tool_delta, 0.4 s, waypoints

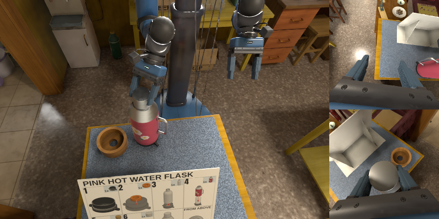R -67 504 406, -30 81 -51, -86 0 51, 62. L 280 459 472, 1 77 -64, -100 -1 -2, 75. Base. Camera 797, 2 82 58, 100 -2 0

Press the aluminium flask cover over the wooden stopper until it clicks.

R492500513500500500490 L500500500 B500500500
